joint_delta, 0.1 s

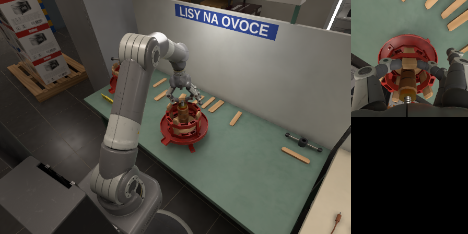R joints -5 36 7 89 -25 67 54, 650 104 179, -2 -3 -100, 55 -84 2, 31, tips 0 -29 158, 30 100 174, 0 26 160, -30 99 175. Torso joints 725. Base. Camera -100 -361 926, 59 41 -70, 51 -86 -7

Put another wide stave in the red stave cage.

R500500500500501499500497t500500501i500501500m500499500r500500500
